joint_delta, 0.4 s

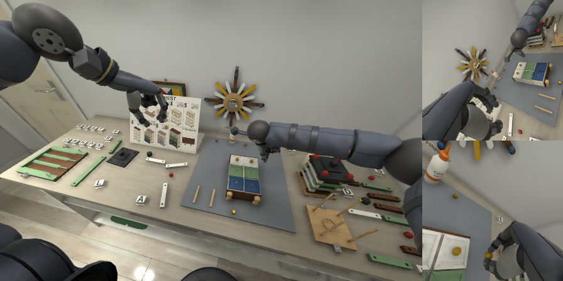R joints 93 22 -103 93 57 -95 92, 584 -125 121, -10 -24 -97, 91 -41 0, 5, tips 15 32 124, 16 58 126, 7 45 62, -10 42 56, -22 41 51. L joints 149 72 -117 121 111 -71 14, 421 249 365, 0 0 -100, -82 58 0, 23, tips 15 -27 124, 24 -66 126, 7 -66 125, -10 -40 66, -21 -40 59. Torso joints 704. Base. Head 13 42. Camera 132 18 583, 73 17 -66, 22 -98 0

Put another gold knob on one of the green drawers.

R522412491482608395680495t501508497i501492497m500499501r500500500l500500500 L502498502497503497499499t500501500r500500500l500500500 T497 B500500500
